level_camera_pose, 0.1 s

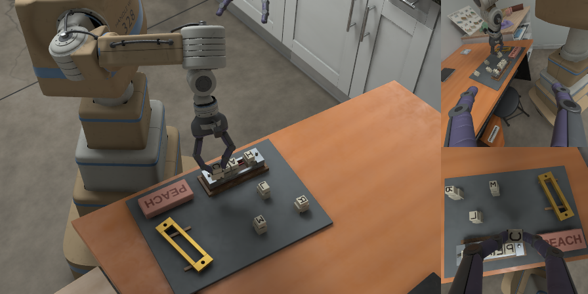R -35 1264 968, 14 89 -43, -95 0 -31, 19, tips 0 -17 146, 0 19 146. L 39 1108 1378, -33 54 -77, -83 23 51, 126, tips 0 75 146, 0 -74 147. Base. Camera 2137, -1 78 63, 100 2 0
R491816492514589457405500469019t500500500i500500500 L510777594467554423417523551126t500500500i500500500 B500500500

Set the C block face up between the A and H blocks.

R494816495526589463419499442004t500513495i500480492
